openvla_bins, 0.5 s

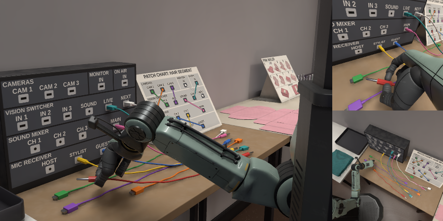R -173 185 894, -48 86 19, -1 -22 98, 0, tips 23 41 129, 28 67 131, 8 54 76, -13 52 68. Base. Camera 1205, 0 -98 -22

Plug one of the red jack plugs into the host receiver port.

94 126 146 127 195 145 0 128 128 128 128 128 128 128 128 128 128 128 128 128 128 128
